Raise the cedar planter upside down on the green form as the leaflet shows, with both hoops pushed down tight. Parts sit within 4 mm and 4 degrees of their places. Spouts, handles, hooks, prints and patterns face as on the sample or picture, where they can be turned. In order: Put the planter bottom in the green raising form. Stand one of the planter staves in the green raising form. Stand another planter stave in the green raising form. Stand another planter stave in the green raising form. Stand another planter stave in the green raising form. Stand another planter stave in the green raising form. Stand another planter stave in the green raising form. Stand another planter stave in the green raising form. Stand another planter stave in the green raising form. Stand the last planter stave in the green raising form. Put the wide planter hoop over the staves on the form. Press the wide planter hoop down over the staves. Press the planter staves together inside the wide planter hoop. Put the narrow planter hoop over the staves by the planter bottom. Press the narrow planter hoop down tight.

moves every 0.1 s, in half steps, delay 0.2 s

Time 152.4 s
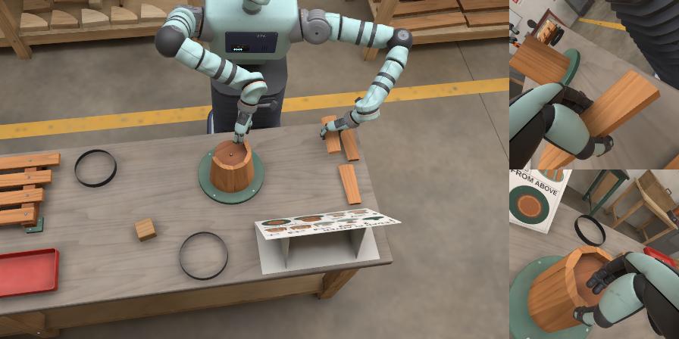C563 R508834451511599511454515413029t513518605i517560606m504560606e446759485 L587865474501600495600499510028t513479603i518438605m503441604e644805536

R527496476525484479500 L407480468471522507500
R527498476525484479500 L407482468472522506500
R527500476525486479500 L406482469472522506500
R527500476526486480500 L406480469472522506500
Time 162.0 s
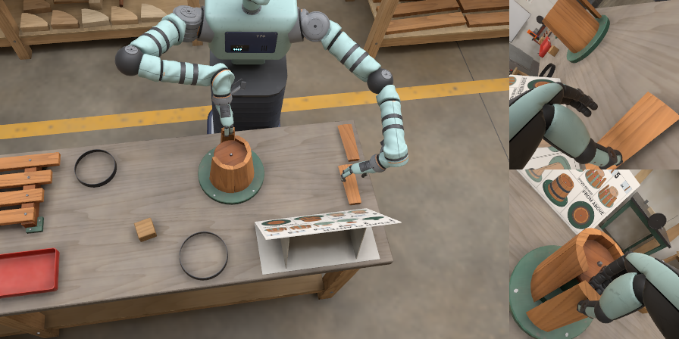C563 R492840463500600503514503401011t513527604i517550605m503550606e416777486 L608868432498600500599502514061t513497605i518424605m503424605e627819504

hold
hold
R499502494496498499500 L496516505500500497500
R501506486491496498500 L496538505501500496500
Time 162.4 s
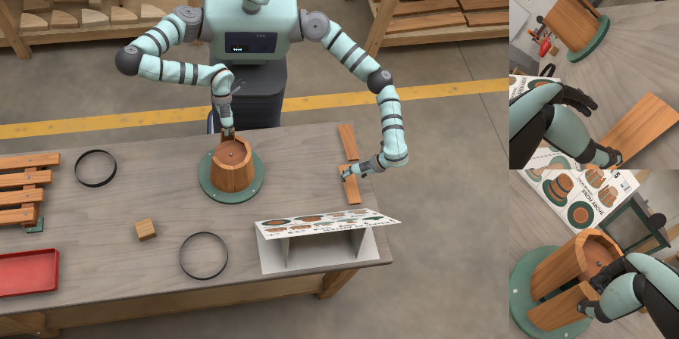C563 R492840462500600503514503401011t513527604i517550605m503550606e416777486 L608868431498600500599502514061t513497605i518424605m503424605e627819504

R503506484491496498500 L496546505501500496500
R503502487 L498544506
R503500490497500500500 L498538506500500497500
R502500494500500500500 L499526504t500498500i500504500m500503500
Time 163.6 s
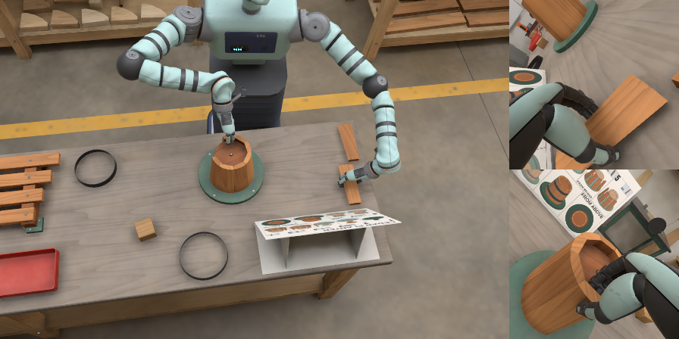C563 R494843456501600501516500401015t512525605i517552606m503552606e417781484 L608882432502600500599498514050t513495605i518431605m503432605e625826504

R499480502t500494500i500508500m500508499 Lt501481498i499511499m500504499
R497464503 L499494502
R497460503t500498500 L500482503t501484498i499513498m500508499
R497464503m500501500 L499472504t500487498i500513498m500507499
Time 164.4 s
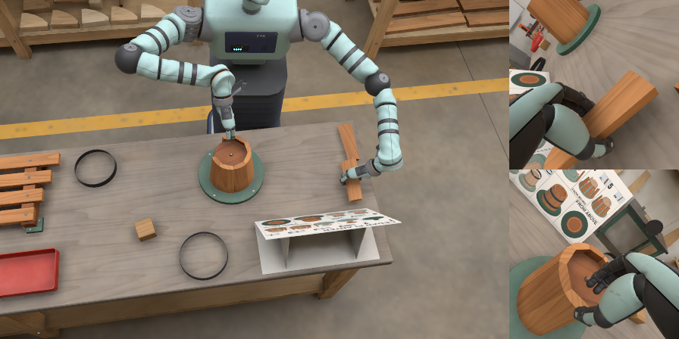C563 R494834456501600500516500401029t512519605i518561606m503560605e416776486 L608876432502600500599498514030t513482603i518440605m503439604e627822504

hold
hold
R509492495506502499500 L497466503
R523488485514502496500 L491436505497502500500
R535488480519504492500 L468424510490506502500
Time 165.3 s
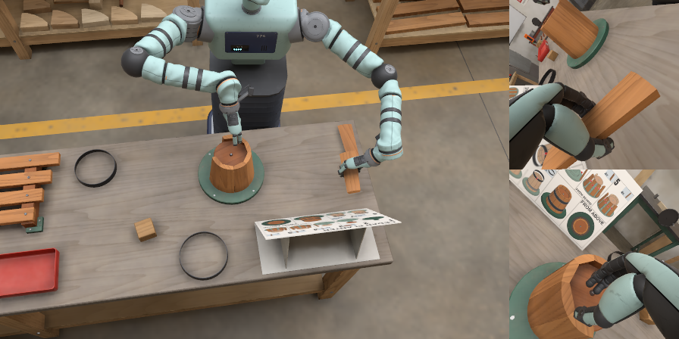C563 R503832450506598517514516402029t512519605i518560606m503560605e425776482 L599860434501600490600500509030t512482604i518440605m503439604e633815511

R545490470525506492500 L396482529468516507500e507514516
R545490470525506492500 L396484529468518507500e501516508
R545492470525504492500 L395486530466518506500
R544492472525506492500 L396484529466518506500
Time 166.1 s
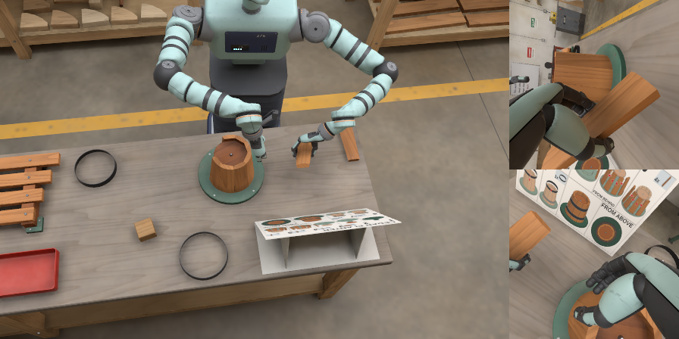C563 R525828437519582553510553415029t512519605i518560606m503560605e452783474 L554852446485583447598506482030t512482604i518440605m503439604e633824514

R524498486512504495500 L435488519479510503500
R511498496507502498500 L464492512487506503500
hold
R496496502
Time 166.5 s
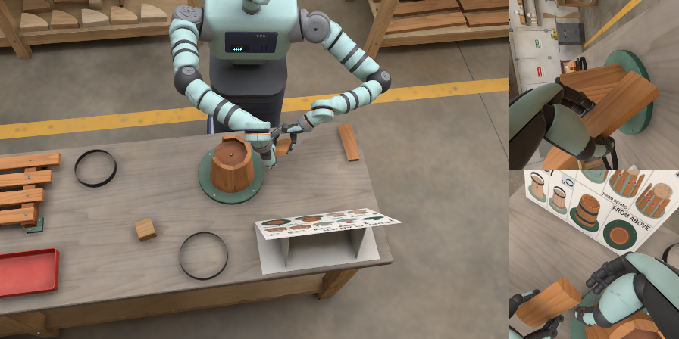C563 R532828433525574563510563423029t512519605i518560606m503560605e463786474 L538850450477572434596505472030t514482604i518440605m503440604e628829511

hold
hold
hold
L497496503
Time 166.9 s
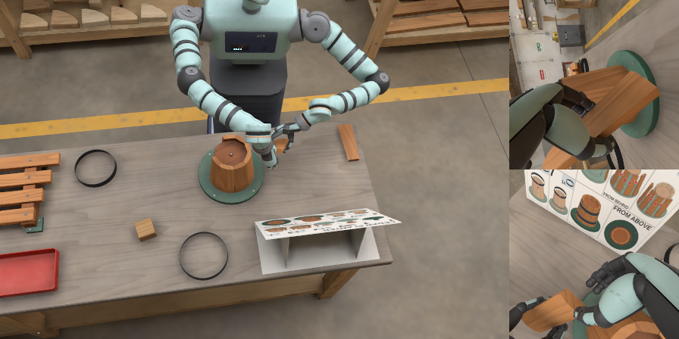C563 R532828432524574563510563423029t512519605i518560606m503560605e464786474 L538850450476571434596505471030t514482604i518440605m503440604e629830511

R502504510 Lt500488498
R509516523497498500500
R511524530496498502500
R508524528
R505516519
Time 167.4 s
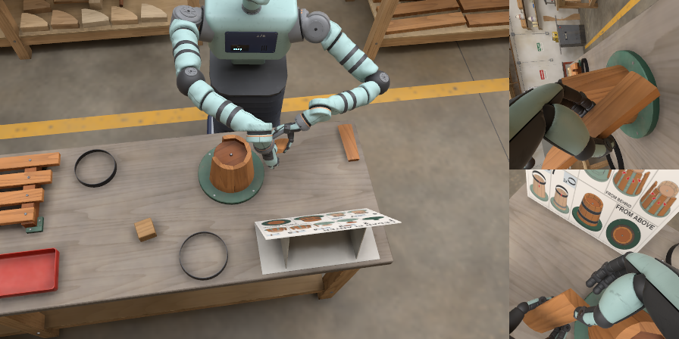C563 R534831435523575562510562422029t512519605i518560606m503560605e462787474 L538850450476571434596505471030t513482604i518440605m503440604e629830511

hold
hold
R497498503t500503500i500495500m500497500
Rt500506500i500493500m500495500
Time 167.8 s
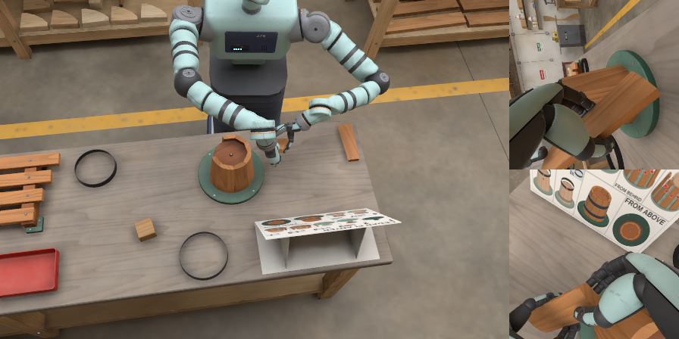C563 R535834438523575562510562422029t512519605i518560606m503560605e461788474 L538850450476571434596505471030t513482604i518440605m503440604e629830511

Ri500493500m500495500
Rt500505500i500493500m500495500
Rt500504500i500493500m500495500
Rt500505500i500493499m500495500
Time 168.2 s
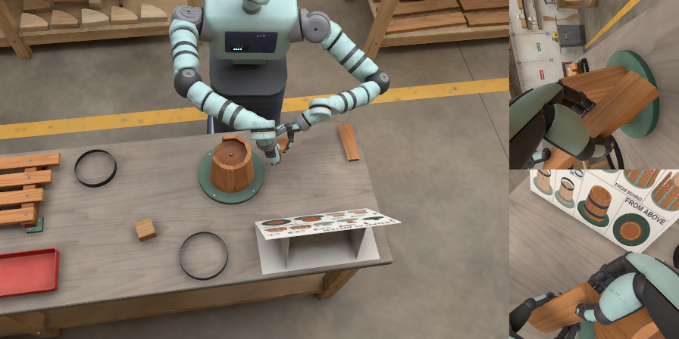C563 R535834438523575562510562422017t512524605i518553606m503555605e461788474 L538850450476571434596505471030t513482604i518440605m503440604e629830511

Rt501500500i500497499m500495500
Rt500500499m500495500
Rm500494500
Rt501510498i499495499m500499499
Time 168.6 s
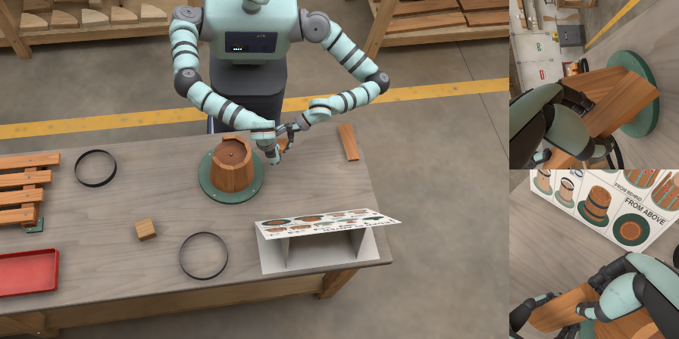C563 R535834438523575562510562422014t513523605i518549606m503549606e461788474 L538850450477571434596505471030t513482604i518440605m503440604e629830511

Rt501517496i499491497m500499498
Rt502522494i499489496m500497497
Rt502519494i499488495m501495497
Rm501494497
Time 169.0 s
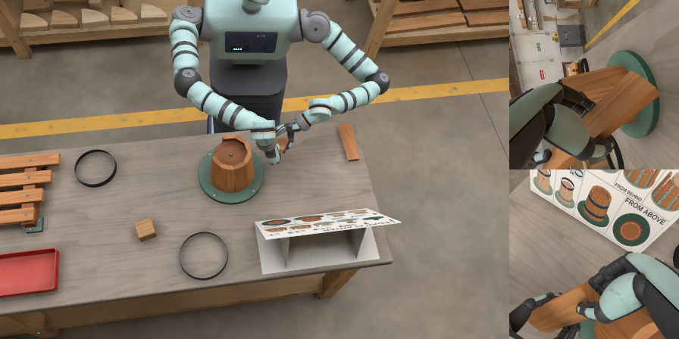C563 R535834438523575562510562422011t513526605i518549606m503550605e461788474 L538850450477571434596505471030t513482604i518440605m503440604e629830511

Ri499487495
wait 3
Lt501491499i499509498
Lt500497500i500503500m500501500
Lt500501500i500499500m500499500
Lt500501500i500499500m500498500
Lt500501500i500499500m500498500
Lt500501500i500498500m500497500
Lt500505500i500494500m500494500
Lt500513500i500487500m500488500
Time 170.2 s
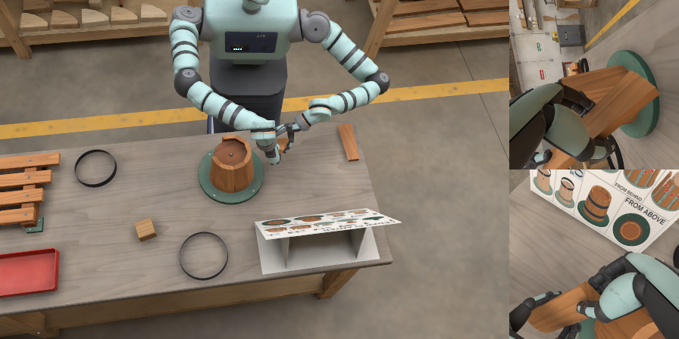C563 R535834438523575562510562422011t513526605i518549606m504550605e461788474 L538850450477571434596505471035t512485604i518437605m503437605e629830511

Lt500513501i500486500m500489501
Lt500508500i500493500
Lm500497500
hold
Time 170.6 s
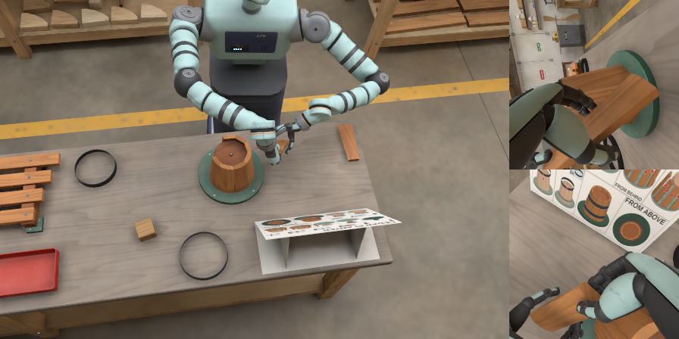C563 R535834438523575562510562422011t513526605i518549606m504550605e461788474 L538850450476571434596505471059t512497605i518423605m503426605e629830511

hold
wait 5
L499494504
L503478521
L512464536503500500500
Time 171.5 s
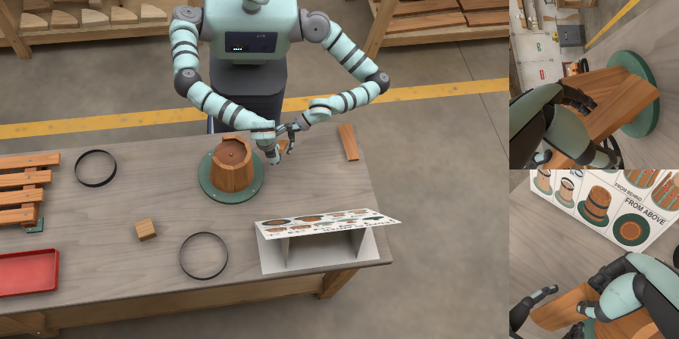C563 R535834438523575562510562422011t513526605i518549606m504550605e461788474 L538850450476571434596505471061t512498604i518423605m503424605e629829511

L535470542508496499500
L558482543517492498500
L576500537525488498500
R496496505498498499500 L587516530529486496500
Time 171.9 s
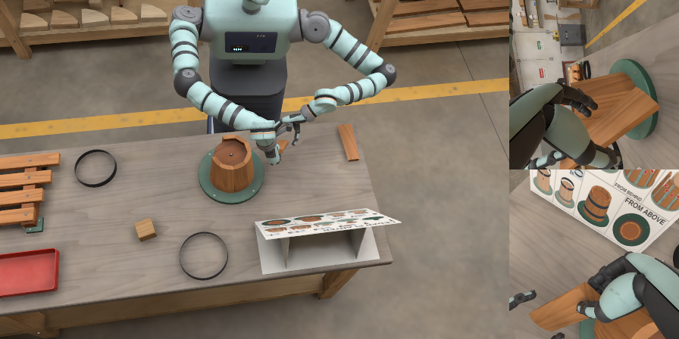C563 R535834438523575562510562422011t513526605i518549606m504550605e461788474 L546844458479576438597506475061t512498604i518423605m503424605e636821519

R485494519493494499500 L589522527531486497500
R472492537486490501500 L588522525531484497500
R460490555479484503500 L588522525532484495500
R451490566476480504500 L589522527532486495500
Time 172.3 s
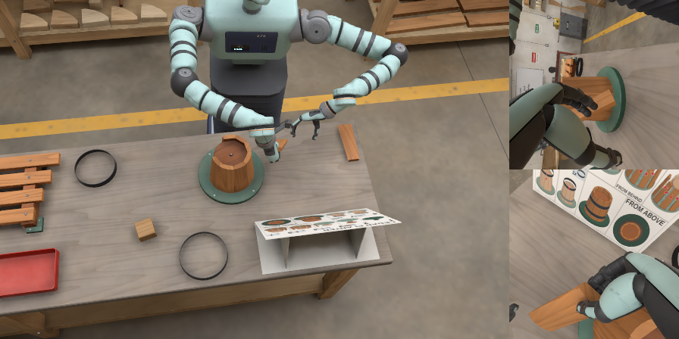C563 R532834442520579559513557419011t513526605i518549606m504550605e454786474 L566849464487588455599508487061t512498604i518424605m503424605e643810532

R450490567476478504500 L591524528532484495500
R451490566476478504500 L592524526529484496500
R449490559476478504500 L593524525529484496500
R446492554476478504500 L593524525532486495500
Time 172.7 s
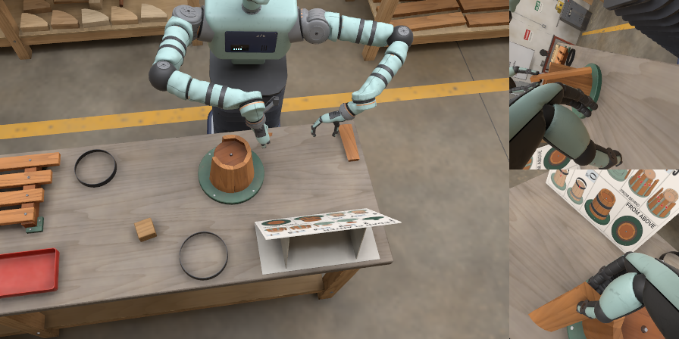C563 R522833456510589544525541412011t513526605i518549606m504550605e439781476 L586855470493597475600507500061t512498604i518424605m503424605e645800542

R444496550475476502500 L591528525532486495500
R442498543475478502500 L583532525527486496500
R440498536475478502500 L560538521517492496500
R436498530476478501500 L537540518508496496500
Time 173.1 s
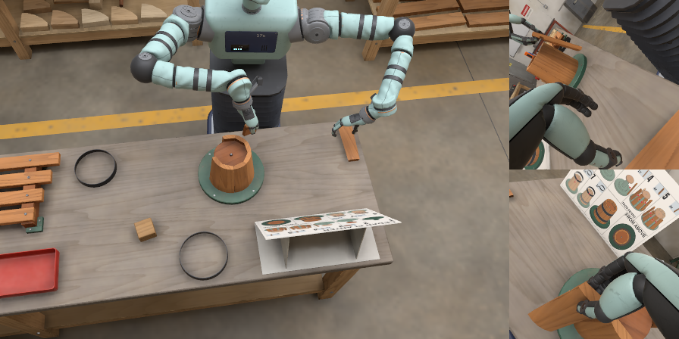C563 R510833466502596527540524411011t513526605i518549606m504550605e425778481 L606862475497600496599503512061t512498604i518424605m503424605e645797545

R431502524477476499500 L518524510
R426506514479474501500
R416508498483474499500
R412512482488474498500
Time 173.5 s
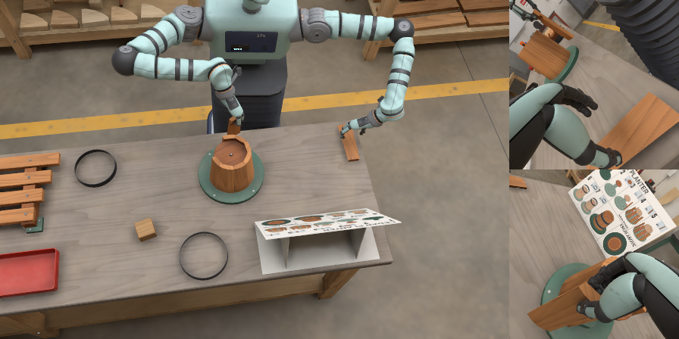C563 R495834471498600508556508417011t513526605i518549606m504550605e408781490 L611868477498600500599502514061t512498604i518424605m503424605e646799545

R424518461494474501500
R445522444499478502500
R476520444499484502500
R503516456499488502500
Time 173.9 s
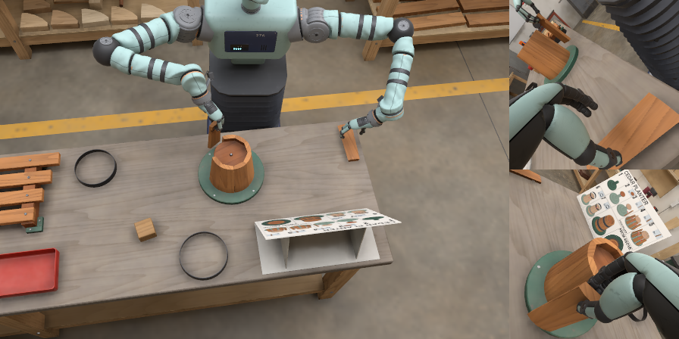C563 R479838462498600503570503429011t513526605i518549606m504550605e394787503 L611867478499600500599501514061t512498604i518424605m503424605e646799545

R509508476
hold
hold
R497496503
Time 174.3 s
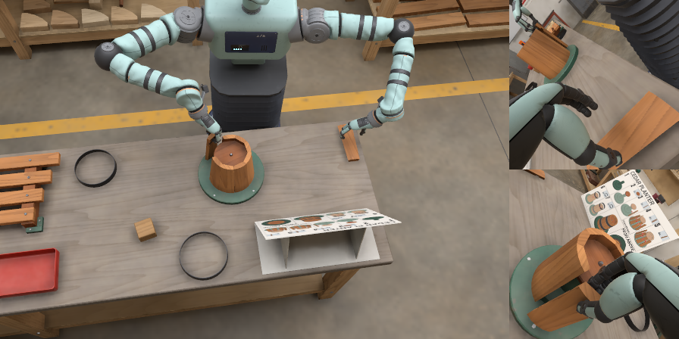C563 R480841456498600502574503433011t513526605i518549606m504550605e395790500 L611868477499600500599501514061t512498604i518424605m503424605e646799545

R500498500498500499500 L497500503
R506502492498502496500 L497518503
R514504486498504493500 L499536504500500497500
R516504487495504493500 L498546506501500496500
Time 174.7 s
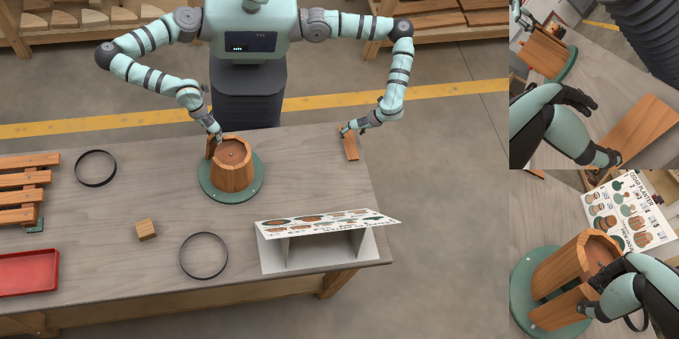C563 R480841455499600501573502432011t513526605i518549606m504550605e396791499 L611870478499600500599501514061t512498604i518424605m503424605e646801545

R514502493 L498546506501500496500
R508500496 L499538504
R507500498 L499528504t500495500i499503500m500503500
R507500498502500501500 L497512503t500493500i499506500m500505500
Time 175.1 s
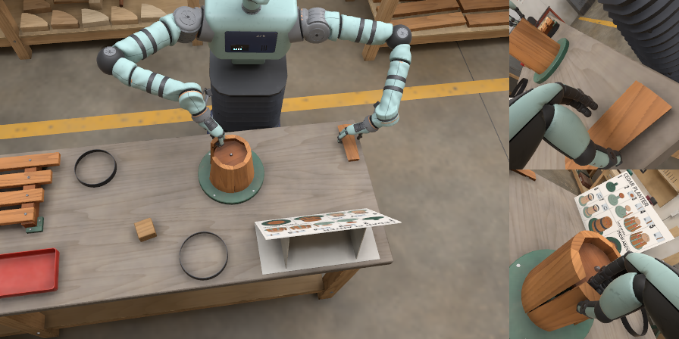C563 R483842452502600499572498431011t513526605i518549606m504550605e397793497 L611880478501600501599499514061t512498604i518424605m503424605e646808544

R505500497t501513496i499491497m500496499 Lm500505500
R504498498502500501500t500505499i500497499m500499500 L499496502t500494500i500505500m500505500
R501498498503500503500t500499500i500501500m500501500 Lt500495500i500505500m500505500
Rt500499500i500501500 Lt500499500i500501500m501500500
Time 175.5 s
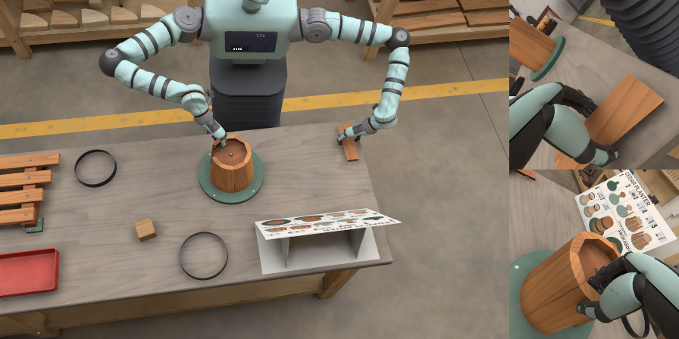C563 R485843452501600501572500431012t512526605i518549606m504550606e399793495 L611882478501600501599498514050t512492604i517429605m503429605e646809544

Rt500498500i500502500m500502500 Lt501493500i500503500m500501500
Rt500498500i500502500m500502500 Lt501486499i500507499m500503499
R497494503t500495499i500506499m500505499 Lt501482498i500511499m500506499
R499480502t500494499i500509499m500508499
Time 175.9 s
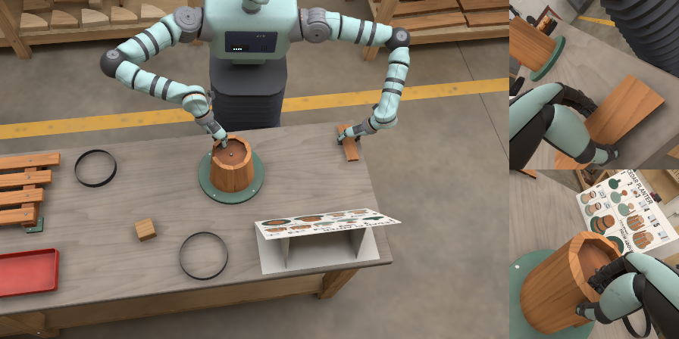C563 R485843451500600502572501431016t512523605i518552606m504552606e400793495 L611882478501600501599498514048t513490604i517430605m503430605e646809544

R499464502t500496500 L499494502t501484498i500512499m500507499
R499458502 L499484502t501488498i500511499m500507500
R499462502 L499472502i500511499m500505500
R497478503i499500500m500500501 L499466502t501488498i499511499m500504500
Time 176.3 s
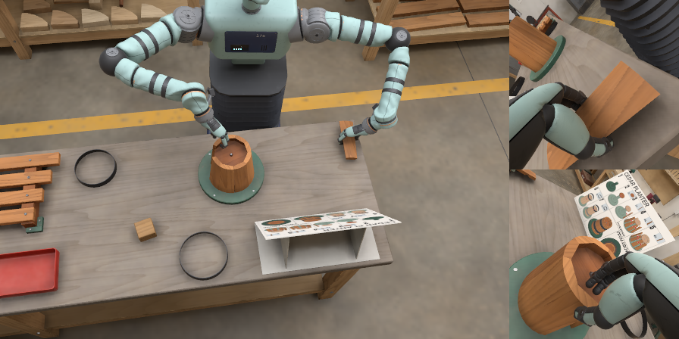C563 R485837451500600502572501431029t512518605i518560605m504560605e400790495 L611881478501600501599498514031t513480604i518436605m504438604e646808544

R497492503 L497470503
L497482503t501487497i499511498
hold
hold
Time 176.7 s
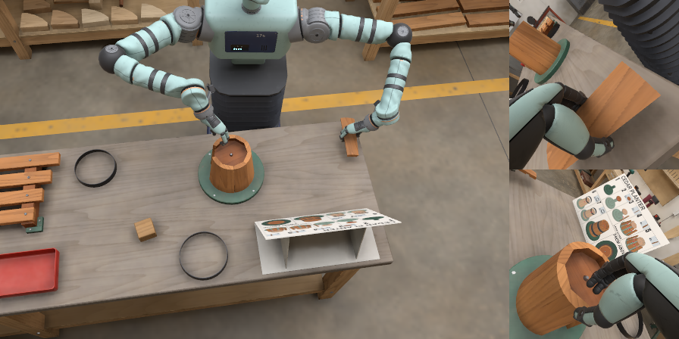C563 R485834451500600502572501431029t512518605i517560605m504560606e400788495 L611876478502600501599498514029t512481604i517437605m504441604e646804545

hold
hold
R507494501502508501500 L497466503
R516492500505518504500 L492438501497502500500e497450500
R523492501508526506500 L470430496487506503500e496454502
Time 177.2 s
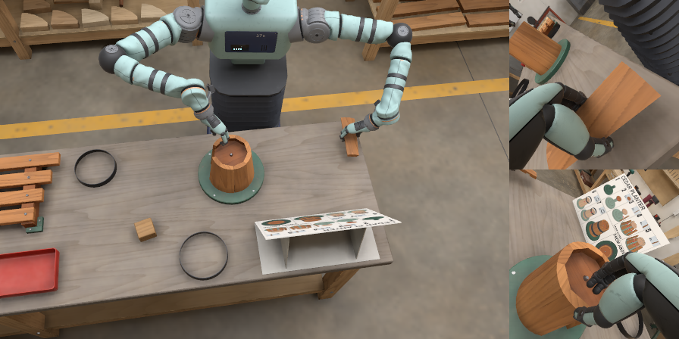C563 R486834451500600502570502429029t512518605i517560605m504560606e401788495 L611873478501600500599498514029t512481604i517438605m504441604e646802545

R526490500509532508500 L445434491481512505500e496468502
R528488500509534508500 L428454490475516508500
R528490500511534506500 L419474485471518510500
R528490500511532506500 L416486485471520510500
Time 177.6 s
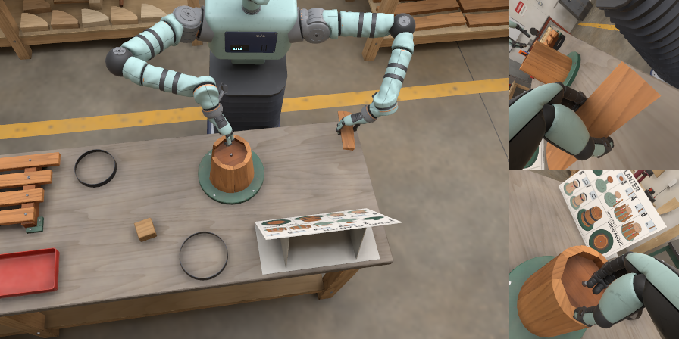C563 R491832451496599510552511415029t512518605i517560605m504560606e410783488 L600860476498599487600503505029t512481604i517438605m504441604e645794546

R527490499511532506500 L416488485471520510500
R527490499512532505500 L416488485470518509500
R526490500512534505500 L416488485470518509500
R526492500512534505500 L416488485471520510500
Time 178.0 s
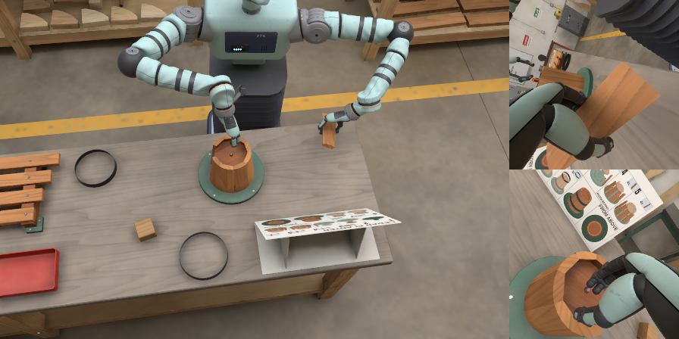C563 R498831450495598521529521407029t512518605i517560605m504560606e421777484 L582858472488594467599509490029t512481604i517438605m504441604e646803543

R526492500510532503500 L416488485471520510500e489558463
R526492500510532503500 L415488484470518509500
R526492500513532503500 L416488483470518509500
R526494500513532503500 L417488484471520510500
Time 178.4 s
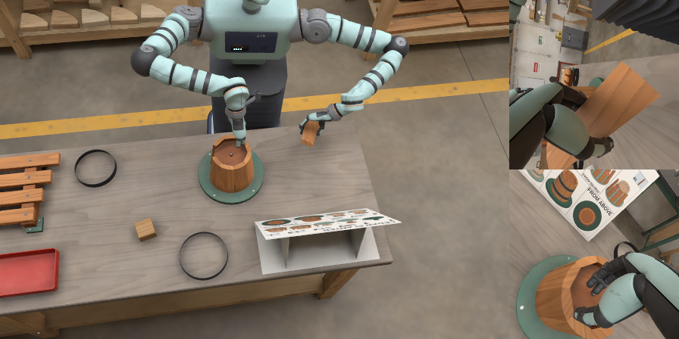C563 R504830450499595530504530405029t512518605i517560605m504560606e432771481 L563855468476583450596511473029t512481604i517438605m504441604e643815535

R526494500512532502500 L417488484470520509500
R526494500512534502500 L417490484470518509500
R526494500512534502500 L419490485472518508500
R526494500511532499500 L432490488476516507500
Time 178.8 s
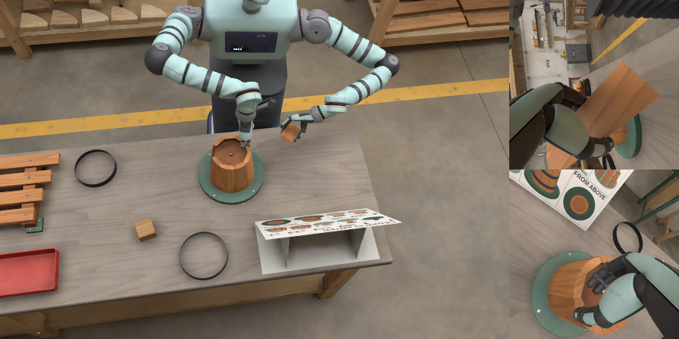C563 R511829450506592539479540411029t512518605i517560605m504560606e443768480 L545853464462568437590510457029t512481604i517438605m504441604e637829525

R526494500511532499500 L449492492482512506500
R524494502513532500500 L471494497
R524496502513532500500 L490496502497502500500
R524496502513532497500 L497498503
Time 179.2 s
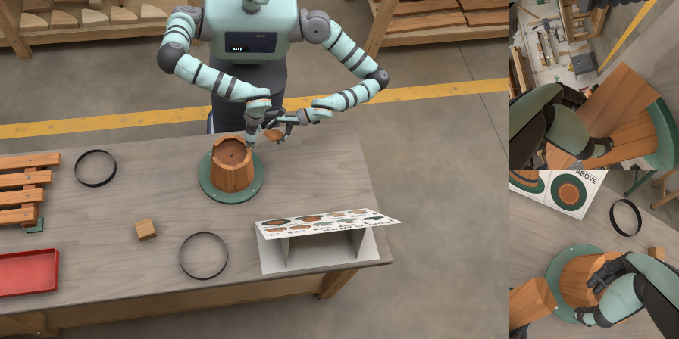C563 R517828449517587545458548423029t512518605i517560605m504560606e453766480 L533852461454558433585508448029t512481604i517438605m504441604e630836519

R524496502511532496500
R520498501510528498500
R513498500507520498500
R506496502503510500500
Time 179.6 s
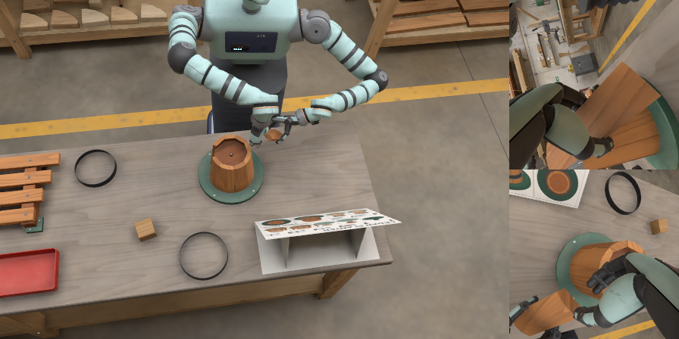C563 R523828449529583548442555440029t512518605i517560605m504560606e460766480 L533852461453558433585507447029t512481604i517438605m504441604e630836519

hold
hold
hold
R501514511501500498500
R505528519501502498500
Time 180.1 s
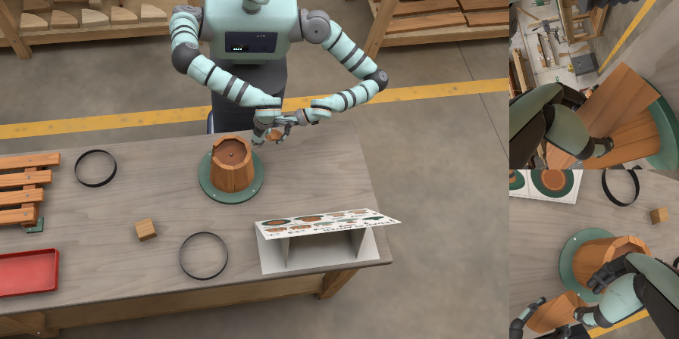C563 R525828449531582547439556443029t512518605i517560605m504560606e461766480 L533852461453558433585507447029t512481604i517438605m504441604e630836519

R506530521
R506524518
R503512513 Lt503487497i500509499m500502499
hold
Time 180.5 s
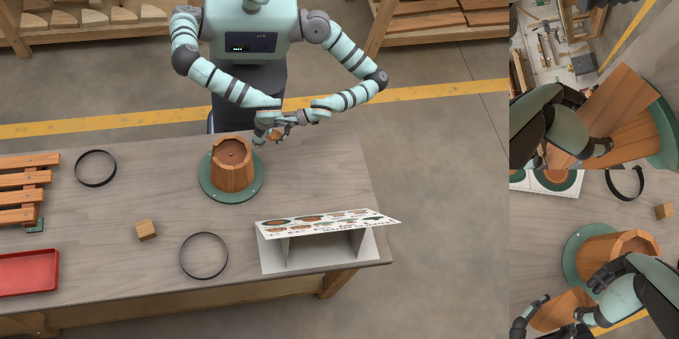C563 R526834452532582548439557444029t512518605i517560605m504560606e461769479 L533852461453558433585507447029t512481604i517438605m504441604e630836519

hold
Rt501504500i500498501m500496500
Rt501506500i500496501m500494500
Rt500506500i500495500m500494500
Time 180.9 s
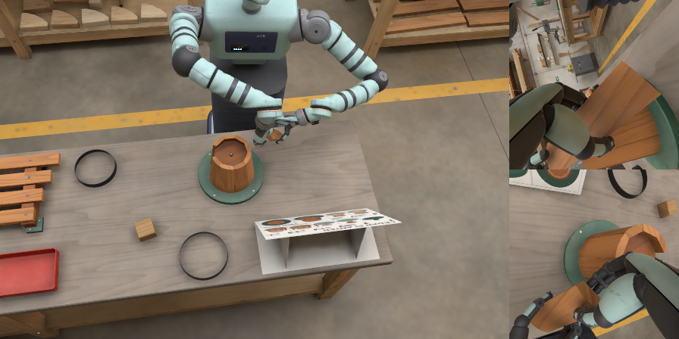C563 R527835453532582548439557444029t512518605i517560605m504560606e461769479 L533852461453558433585507447029t514481604i518437605m504441604e630836519

Rt500505500i500493500m500494500
Rt500505500i500493500m500494500
Rt500505500i500493500m500494500
Rt500501499i500492499m500498499
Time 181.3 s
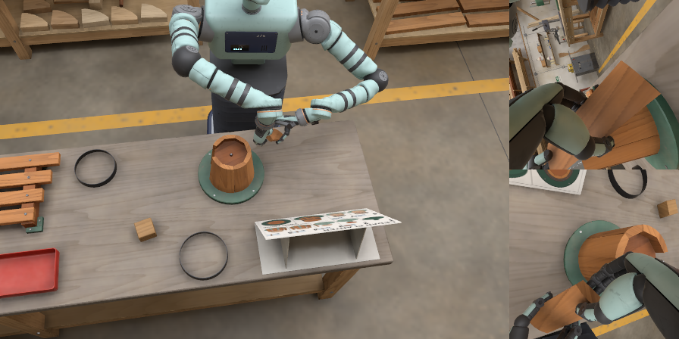C563 R527835453532582548439557444016t513525605i517554606m504552606e461769479 L533852461453558433585507447029t514481604i518437605m504441604e630836519

Rt500505499i500496499m500498499 Lt500487498
Rt501512497i500494498m500496498
Rt502519494i500491496m500495498
Rt502520493i499489495m500494497
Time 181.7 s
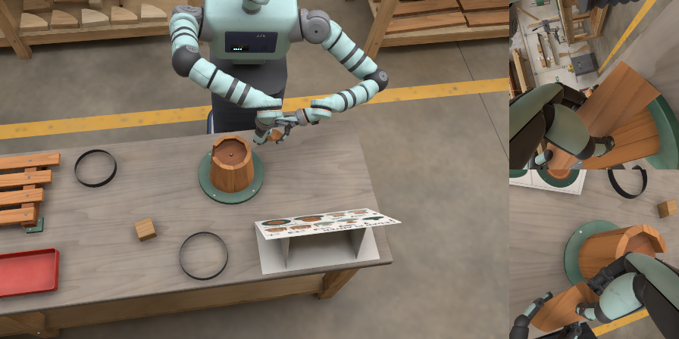C563 R527835453532582548439557444013t513524605i518549606m504550606e461769479 L533852461453558433585507447029t513481604i518438605m504441604e630836519

hold
Rt502518494
hold
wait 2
Lt501490498i499507499m500501500
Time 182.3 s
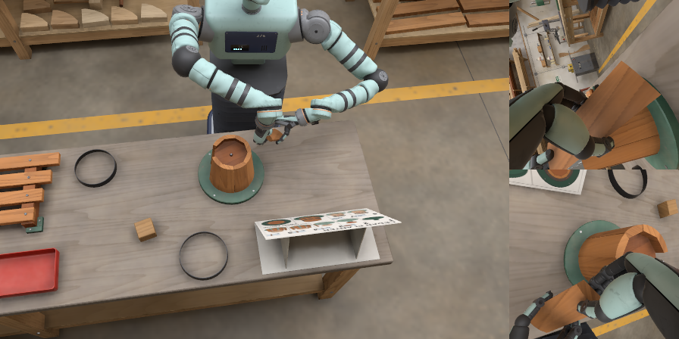C563 R527835453532582548439557444011t512526605i517549605m504550605e461769479 L533852461453558433585507447029t513481604i518437605m504441604e630836519

Lt500497500i500503500m500501500
Lt500501500i500499500m500499500
Lt500501500i500499500
Lt500501500i500498500m500498500
Lt500502500i500498500m500497500
Lt500506500i500495500m500493500
Lt500513500i500488500m500487501
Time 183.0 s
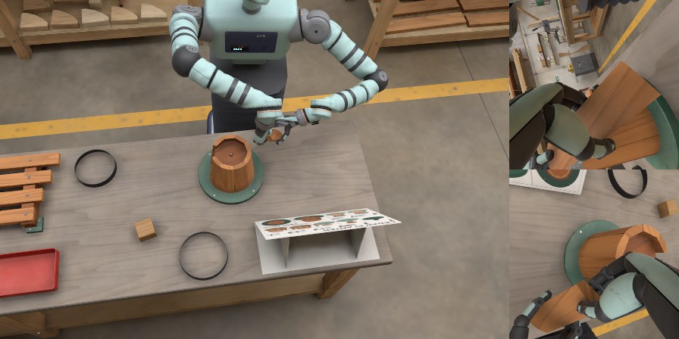C563 R527835453532582548439557444011t512527605i517550605m504550605e461769479 L533852461453558433585507447035t513484604i518434605m504439604e630836519

Lt500513500m500487501
Lt500508500i500494500
Li500499500
hold
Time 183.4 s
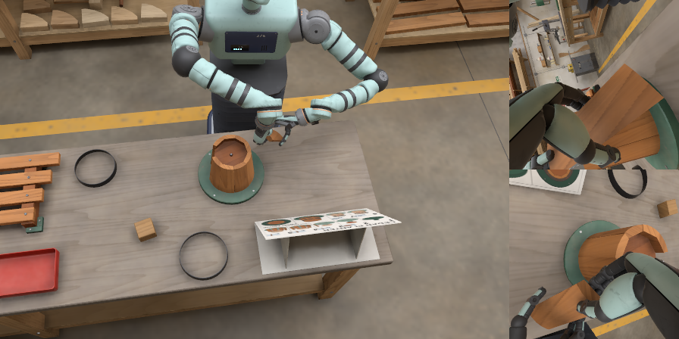C563 R527835453532582548439557444011t513526605i517550605m504550605e461769479 L533852461453558433585507447060t512497604i518423605m503425605e630836519

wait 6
L501494506
L510482519
L525468533
L544458528
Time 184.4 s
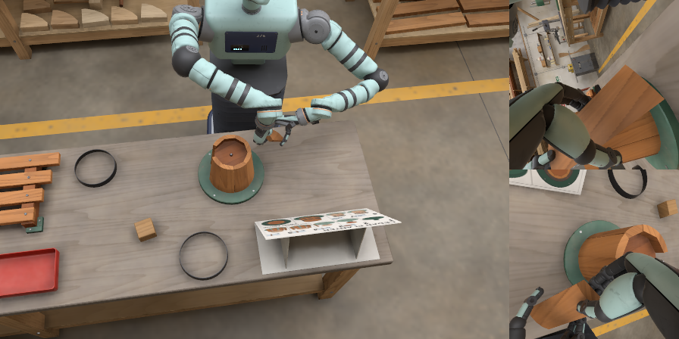C563 R526835453532582548439557444011t513526605i517550605m504550605e461769479 L534850463454558433585507447061t512497604i518423605m503424605e632835520

L562454512
Rt501518493m500495498 L577456491
R496498502500498500500 L580460475
R488496511496490502500 L566468476499498502500
